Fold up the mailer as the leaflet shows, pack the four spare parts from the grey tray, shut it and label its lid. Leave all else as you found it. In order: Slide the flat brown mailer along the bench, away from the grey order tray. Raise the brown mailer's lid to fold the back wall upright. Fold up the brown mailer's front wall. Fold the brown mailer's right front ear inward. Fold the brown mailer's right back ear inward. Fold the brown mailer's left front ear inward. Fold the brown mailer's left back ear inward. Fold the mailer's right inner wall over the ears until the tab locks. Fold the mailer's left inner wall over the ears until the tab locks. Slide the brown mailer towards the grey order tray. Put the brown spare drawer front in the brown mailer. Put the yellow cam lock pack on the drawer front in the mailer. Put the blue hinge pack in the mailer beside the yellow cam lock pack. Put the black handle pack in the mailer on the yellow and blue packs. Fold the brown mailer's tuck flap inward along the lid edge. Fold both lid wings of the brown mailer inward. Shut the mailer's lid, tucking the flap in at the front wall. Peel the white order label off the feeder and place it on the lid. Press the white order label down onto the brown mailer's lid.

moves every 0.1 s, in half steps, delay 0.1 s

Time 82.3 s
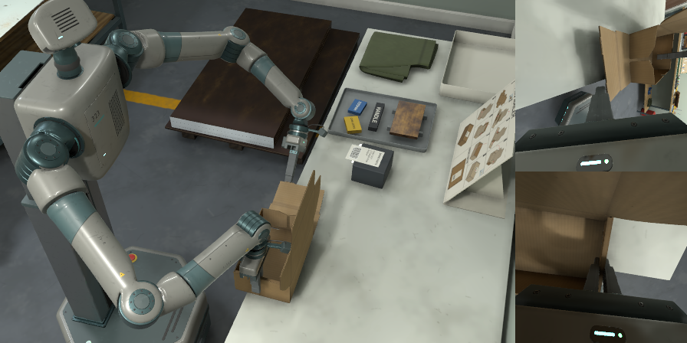C545 R482868497500600499468499405009e416804445 L507867597477571433478429433000e463790697

L488390413
L483410408e536468469
L486442433
L490470463
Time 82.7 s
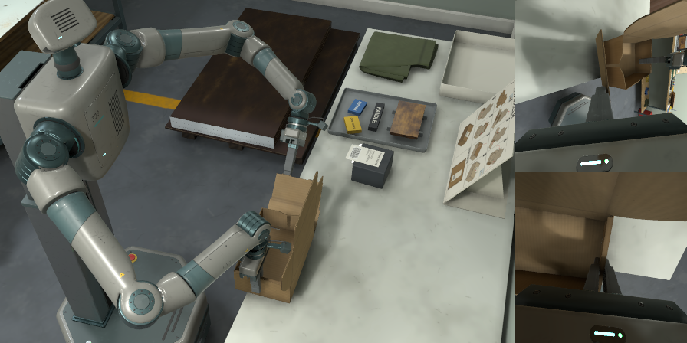C545 R482868497500600500468500405009e416804445 L505851583477571433478430433000e468784693

L495490487
hold
hold
hold
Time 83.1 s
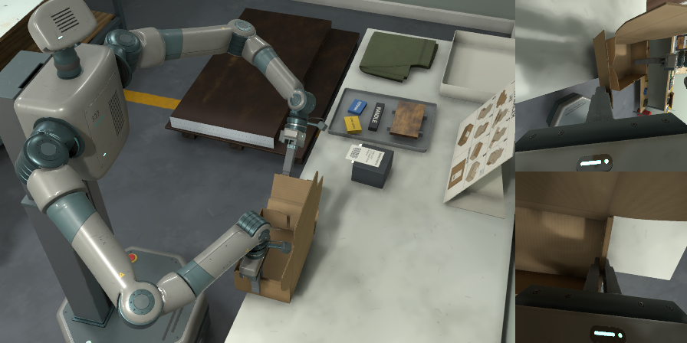C545 R482868497500600500468499405009e416804445 L504850582477571433478429433000e468783693

L512520509500500500540
L524538513500500500540
L523526491500500500540
L514498454500500500540
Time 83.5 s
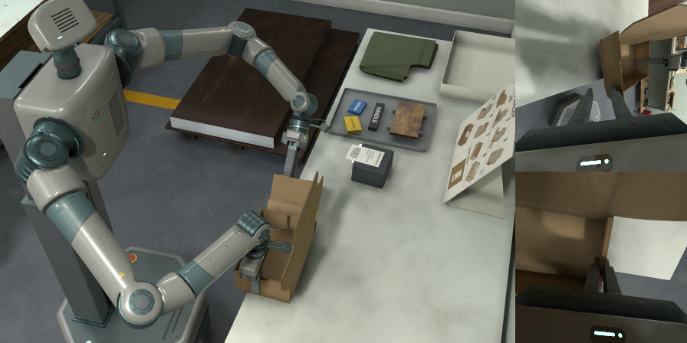C545 R482868497500600500467499405009e416804445 L507854583477571433478429433049e469786691

L504476419500500498540
L497474401500500498526e541496437
L485486394e540500431
L476496396e536504432
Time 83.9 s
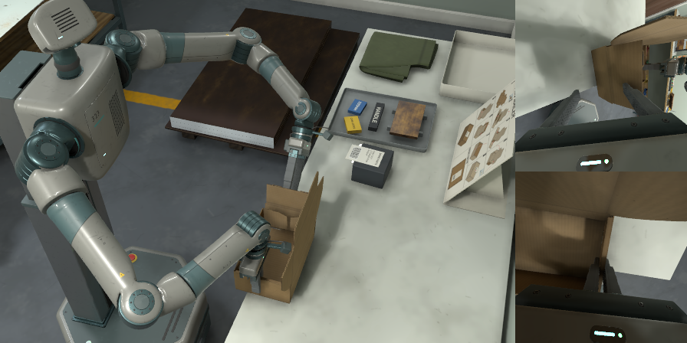C545 R482868497500600500467500406009e416804445 L507851569477571433477429433104e475785682

L480500426
L486500460
hold
hold
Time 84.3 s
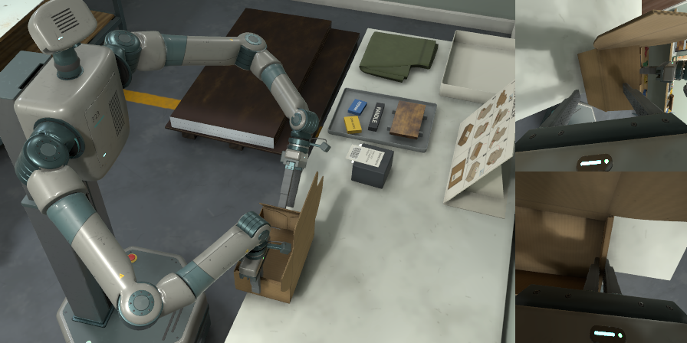C545 R482868497500600500467500405009e415804445 L505851559477571433477429433104e477786676

hold
L493504478509500498494
L487510458517500496500
L483518449533502489494
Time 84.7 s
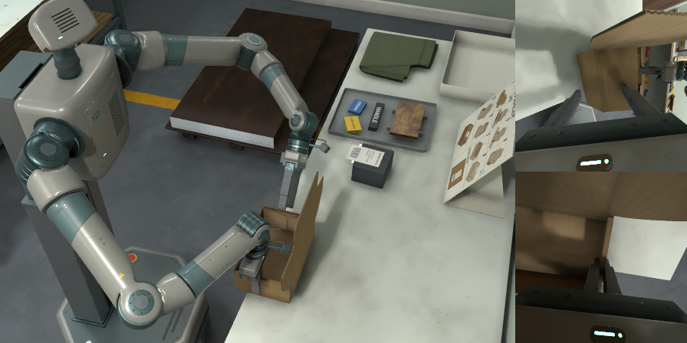C545 R482868497500600500467500405009e415804445 L504852557478573436476432431097e479785673

L485522456549502484500
L488528471562502479494
L492530482569500476500e551424364
L495524487569498476494e543424352
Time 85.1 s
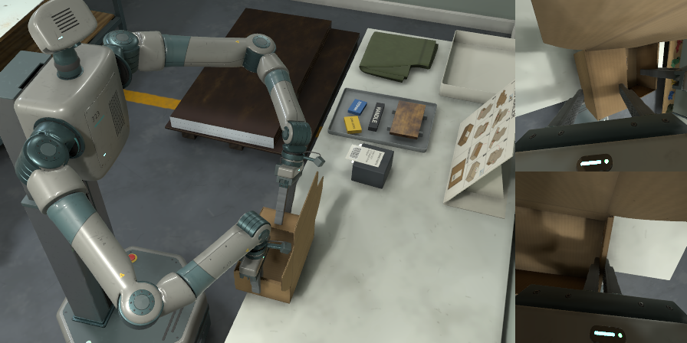C545 R482868497500600500468500405009e416804445 L502857550485591461470458414085e487775656

L496518489564498477500
L499522496556500480494
L501530504547500484500
L504534511531500488494
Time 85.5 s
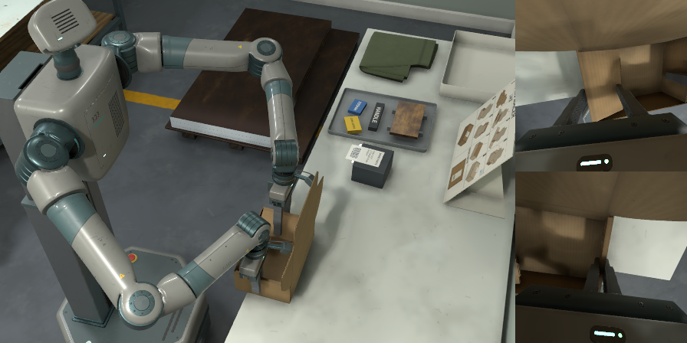C545 R482868497500600500468500405009e416804445 L501861549497600493467493406073e491766634

L503532515
L503530515507500497494
L503526515
L501520515500500500494
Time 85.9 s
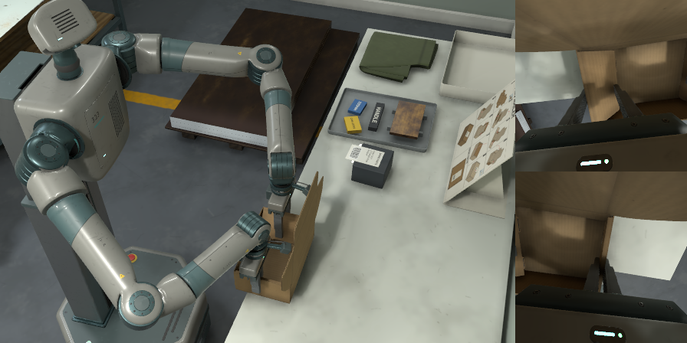C545 R482868497500600500468500405009e416804445 L502866551500600500468500405061e490768630

L501516515
L503512515500500500494
L503508513
L504504511500500500494
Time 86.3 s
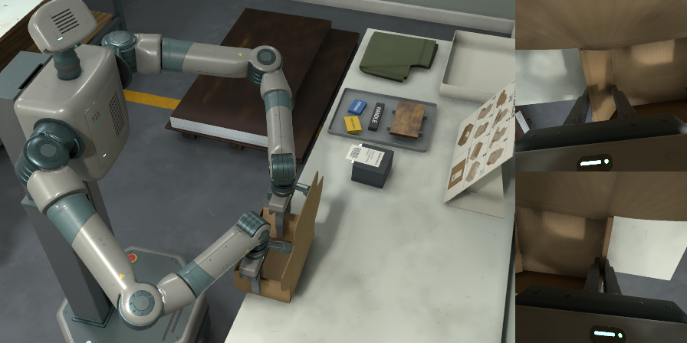C545 R482868497500600500468500405009e416804445 L503868553500600500467500405050e490769631

L502500509
L502496511500500500494
L502494511
L501496513500500500494
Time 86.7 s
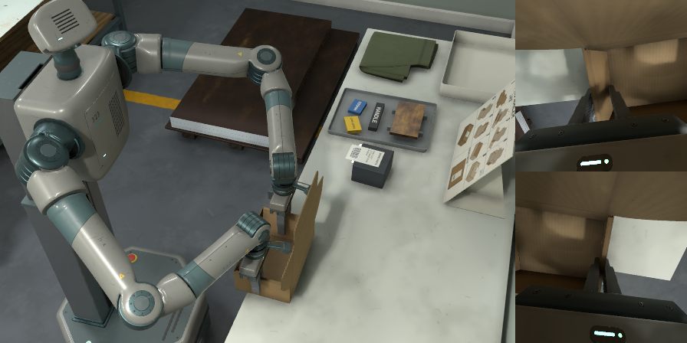C545 R482868497500600500468500405009e416804445 L503868554500600500467500405038e490770633

L501496513
L502498509500500500494
hold
L503500507502500498494
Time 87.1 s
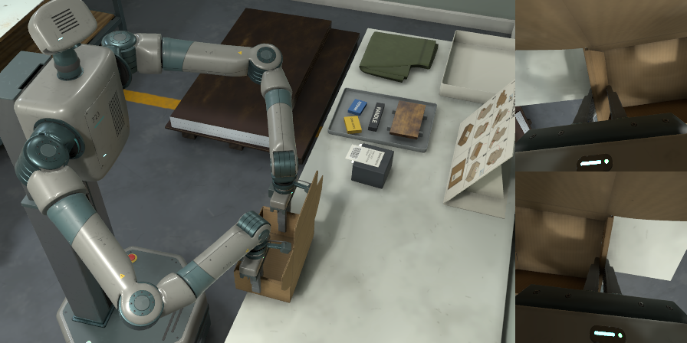C545 R483868498500600500468500405009e416805445 L503868555499600499467499406027e490770634

hold
hold
L501500506502500498494
hold
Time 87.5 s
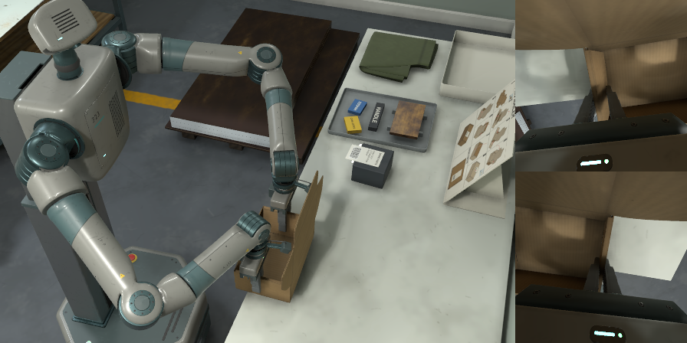C545 R483868498500600500468500405009e416805445 L504868555499600499467498406024e490770634

L501500506502500498504
hold
hold
L501500506505500497504
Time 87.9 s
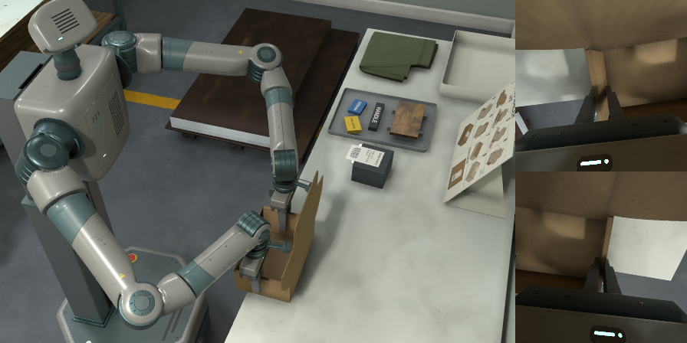C545 R483868498500600500468500405009e416805445 L504868555499600498467498406023e490770635

L501500506505500497490
L501498506500500498500
L499498504496500501490
L499498504493500503491
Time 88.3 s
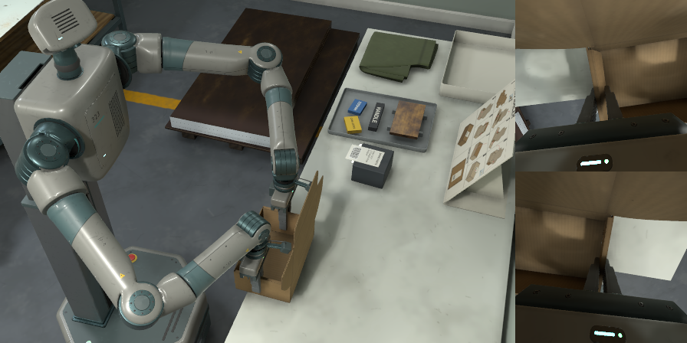C545 R483868498500600500468500405009e416805445 L504868556499600497467497406016e490770636

L499496504489500502492
L499496504491500502493
L500496502494500501494
L500496500496500501494
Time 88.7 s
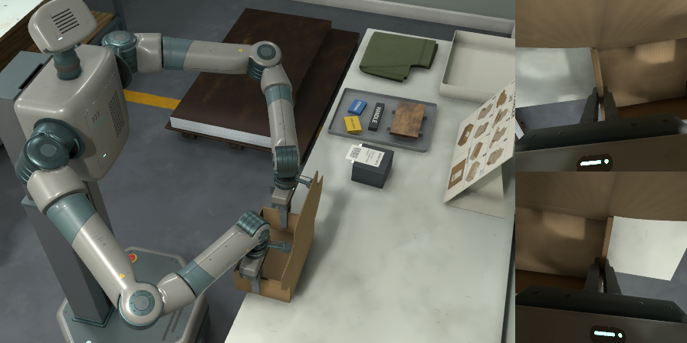C545 R483868498500600500468500405009e416804445 L504868556498600494468494406011e490770638

L498496500494500501494
L498496500496500501500
L498496498500500500500
L498498498505500497500e503490478
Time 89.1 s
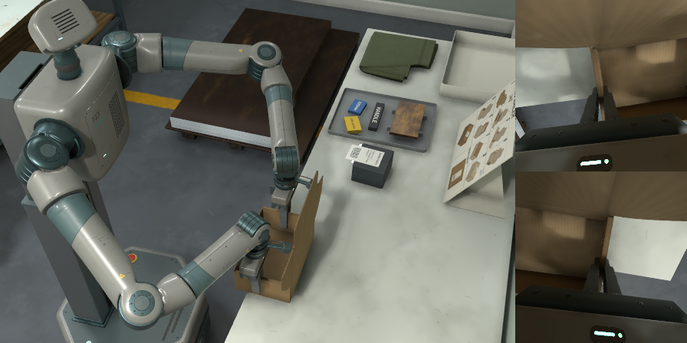C545 R483868498500600500468500405009e416804445 L504868556498600496468495406011e490770638

Re502494500 L499498496509500496500e503490468
hold
L497498495502500498495
L498498498500500498495
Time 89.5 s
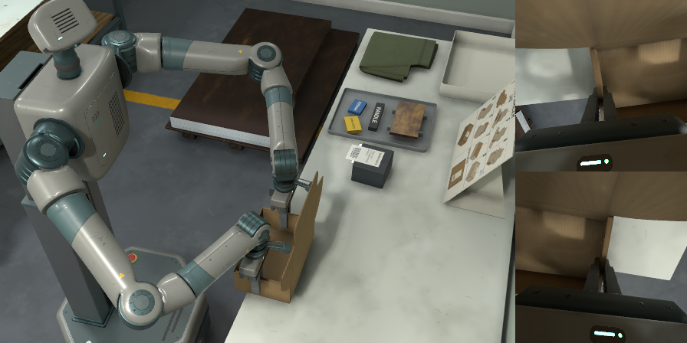C545 R482868497500600500468500405009e416804445 L504868556500600500468500405008e490768634

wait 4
R498498500500500500500 L497498497
hold
hold
hold
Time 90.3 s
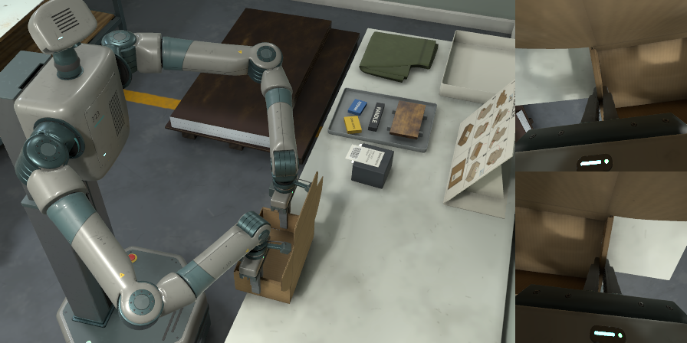C545 R482868497500600500468500405009e416803444 L504868556500600501468500405008e490768633

L498498500
R499498504500500500540 L498498500500500500507
R499498504500500500540
R498498502500500500540
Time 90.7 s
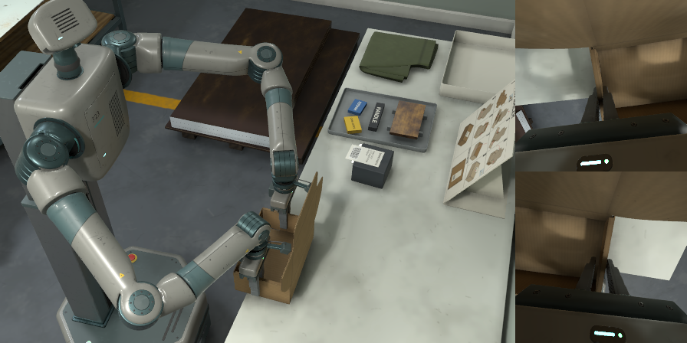C545 R482868497500600500468500405049e416803445 L504868555500600500468500405009e490768633

R498498500500500500535
hold
hold
R498484502
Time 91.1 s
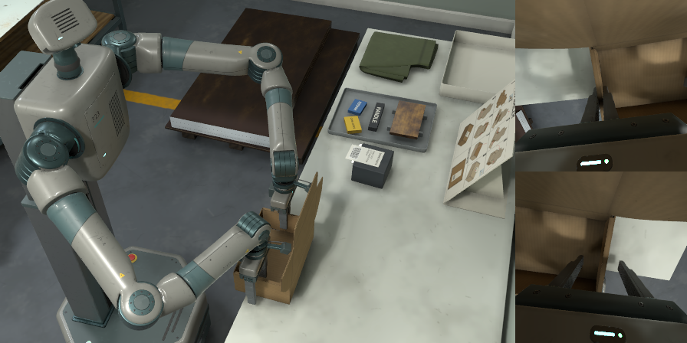C545 R482868497500600500468500405084e416803445 L504868555500600500468500405009e490768633

R497452503
R497420503504490493500
R499402504508474481500
R503404513515456469500
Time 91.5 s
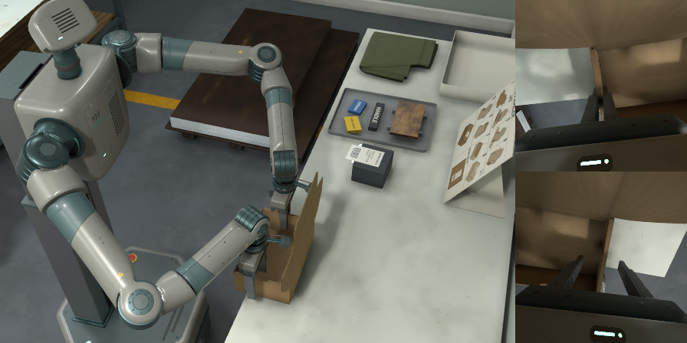C545 R482858497504600502473503404084e415800442 L504868555500600500468500405009e490768633

R511418535522438456500
R522440560528426447500 L498496502
R529468582531420441500
R534488596532418439500
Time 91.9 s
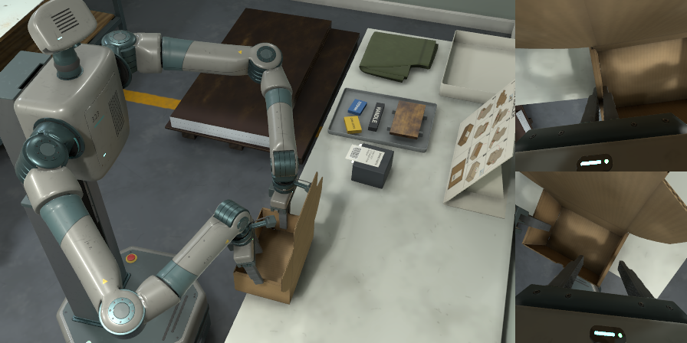C545 R486847505527594522515518403084e406798434 L504867555500600501468500405009e490768633

R537500600532418439500
R536504598531420441500
R535506592529426443500e482530508
R534504587529430445500e498528516
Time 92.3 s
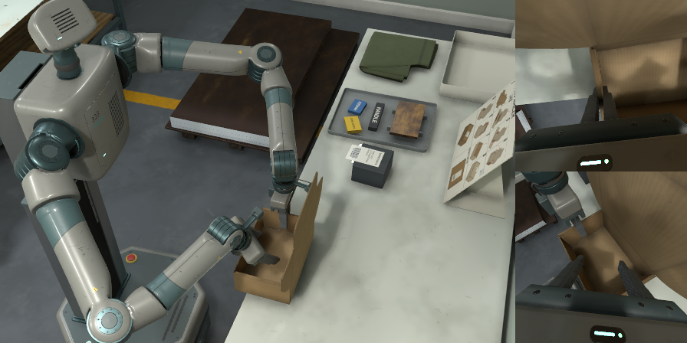C545 R492847521538576553563520425084e399805434 L504867555500600501468500405009e490768633

R531504583528434449500
R530504578525438452500
R532504579522446458500e530564566
R534504585518458467500
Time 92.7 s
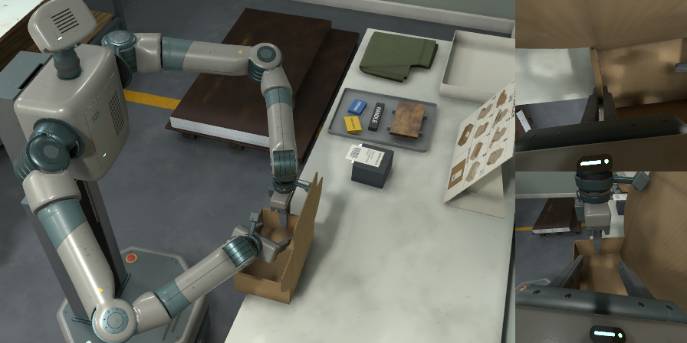C545 R497848534532557576590507456084e402811440 L504867555500600501468500405009e490768633

R535504594511474478500 L498496502
R537502600
R535500594501496494500
R527498574
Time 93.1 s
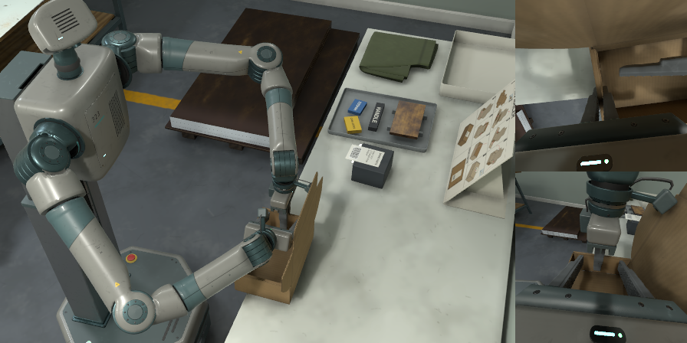C545 R504849550528550582594501467084e411818452 L504867555500600501468501405009e490768633

R516500549
R507504524500500500500
R500510510
R498514502 L498502502
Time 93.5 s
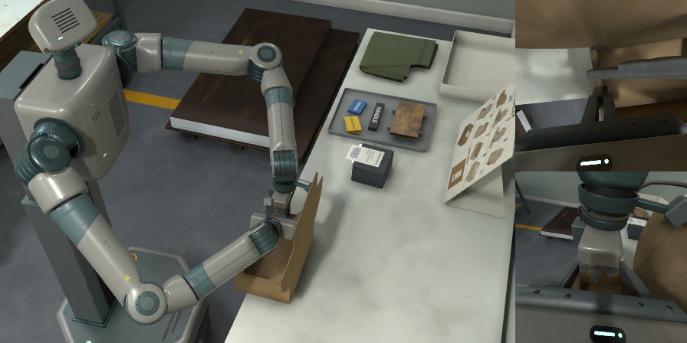C545 R506850556528550582595500467084e415819457 L504867556500600501468501405009e490768633

R498518500 L500506502
R497522497 L500506502
R497526497 L500510502
R495532493 L500514502
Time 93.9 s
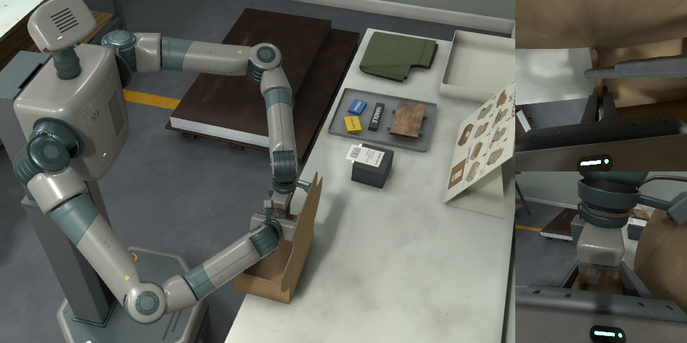C545 R507851557529548583595500467084e414820458 L504868555500600501468500405009e490769633

R495536493 L500516502
L500516502498500500507
hold
hold
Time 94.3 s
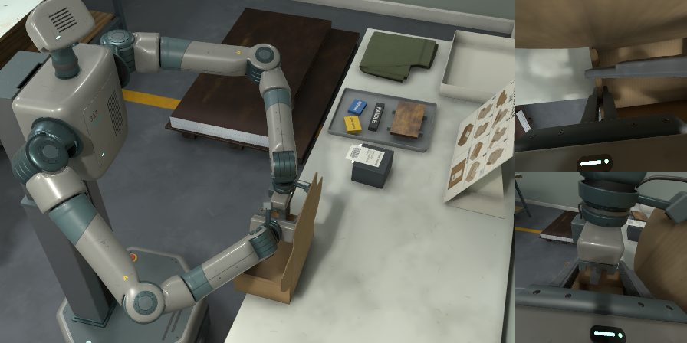C545 R506851556529546584595500467084e413821458 L504868555500600500468500405009e490769633

hold
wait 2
R497514493 L500506502500502500510
R494492489 L500500502500502500509
R484482462e494470462 L498498500
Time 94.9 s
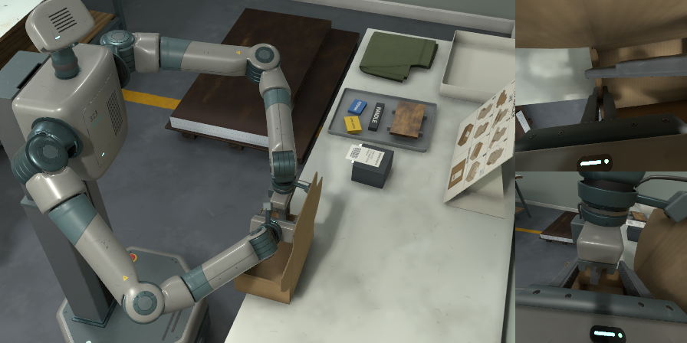C545 R507851556529546584595500467084e414821458 L504869556500600501467501405019e490770633

R473476437
R472478441
L494488501
L498464502
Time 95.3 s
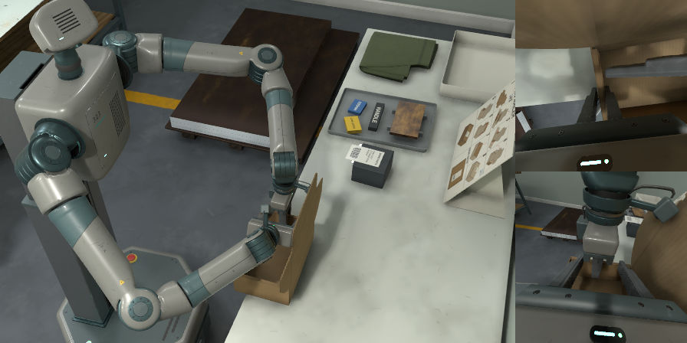C545 R503848548528549582594500467084e410817450 L504868555500600500467500406018e490769633

R498498500 L501436504
L502412502e505450507
L497410503e504444509
L498432508
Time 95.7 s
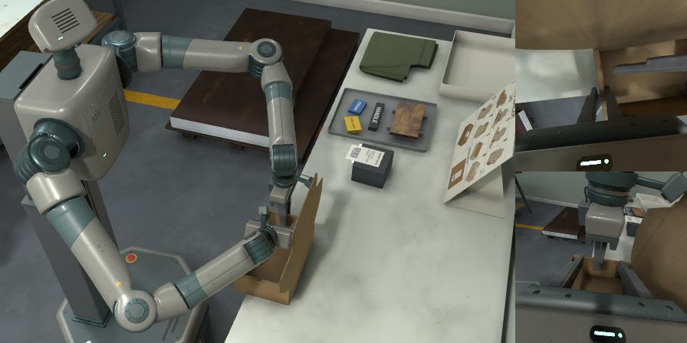C545 R503848547528550582595500467084e410817450 L504858555500600500467500406018e491761635

L501466515
L503494515
L502512511
L501520504
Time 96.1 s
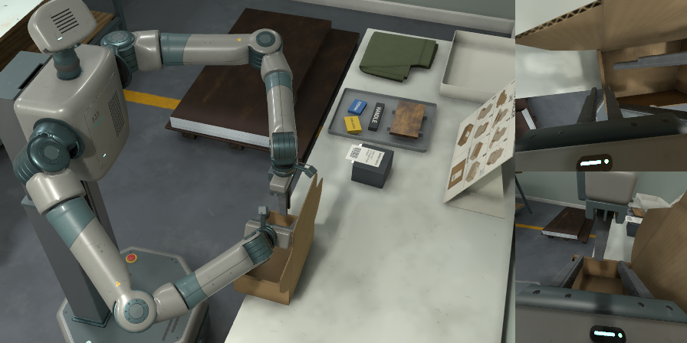C545 R503848547528550582595500467084e410817450 L504852557500600500467500406018e491759637

L498524502
L498526502
L500534502
hold
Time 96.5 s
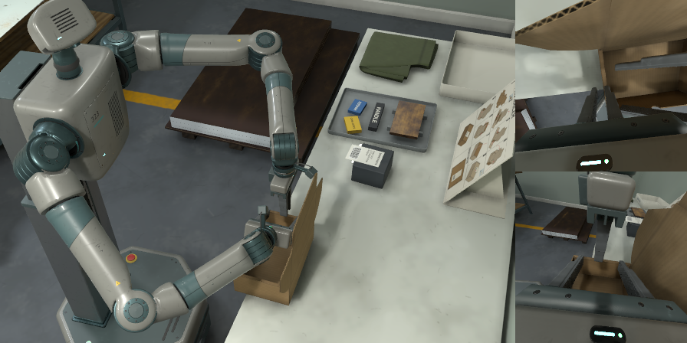C545 R502847547528550582595500467084e410817450 L504853557500600500467500406018e491760637

L499530504
L498508502
L498488500
L495484493
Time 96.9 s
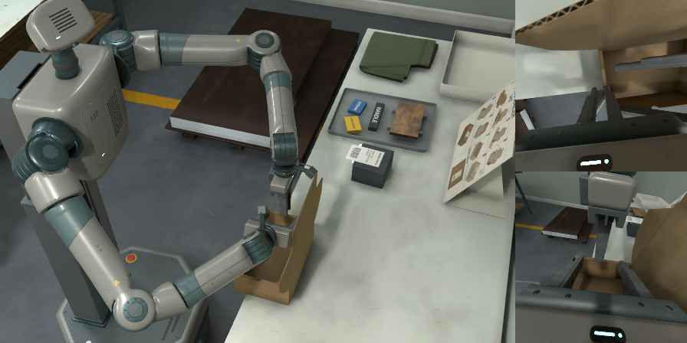C545 R503848547528550582595500467084e410817450 L504853557500600499467499406018e491760637

L494488489
L490518490
L493550494500498500500e498532479
L496578499e497548479
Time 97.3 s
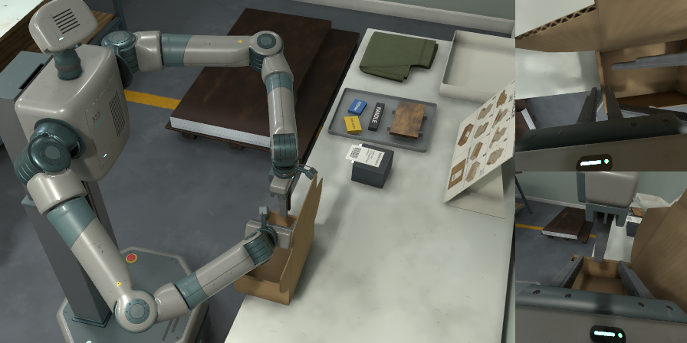C545 R503848547528550582595500467084e410817450 L504854555500600500467500406018e491762635

L500582502e496550481
L500560502
L498530502
hold
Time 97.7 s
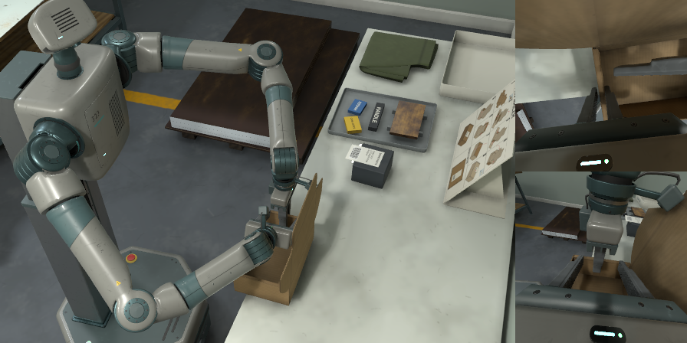C545 R503848547528550582595501467084e410817450 L504866555499600500468500405018e490768633

hold
hold
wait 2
L500498502
hold
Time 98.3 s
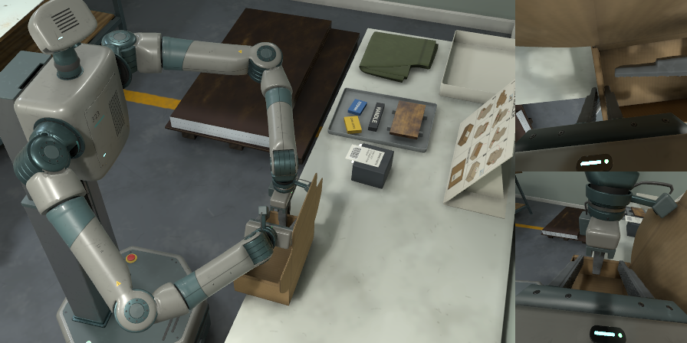C545 R503848547528550582595500467084e410817450 L504867555500600500468500405018e490768633

hold
R464486461 L500496502500500500494
R430474419498502502500
R403466384494512509500 L498496502500500500495
R392466376490524518500
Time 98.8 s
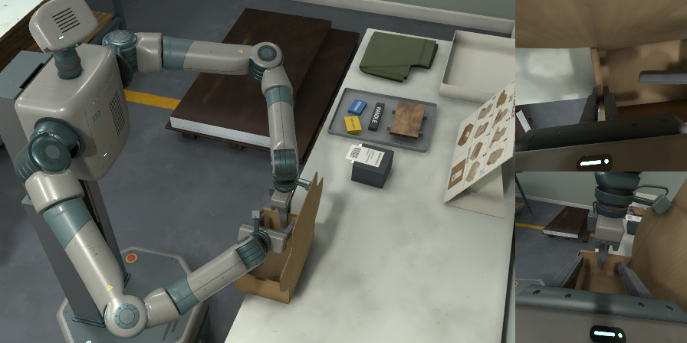C545 R494845537529551581594501465084e400814441 L504866555499600500468500405009e490768634

R393468372483540529500 L498498502500500500497
R395472372477550538500 L500498502
R396474370476558544500
R397476371474560545500
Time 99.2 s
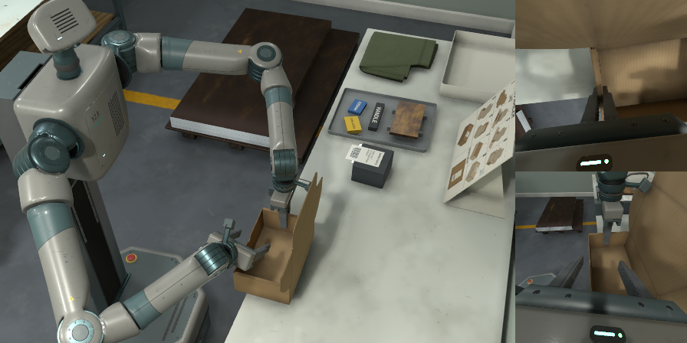C545 R476840515537566565580513441084e381800424 L504866555499600500468500405009e490768634

R398476369474562545500
R398476369473562547500 L498494502
R398476367473562547500e437412461 L498480502
R398476367473562547500e443418469 L498466500
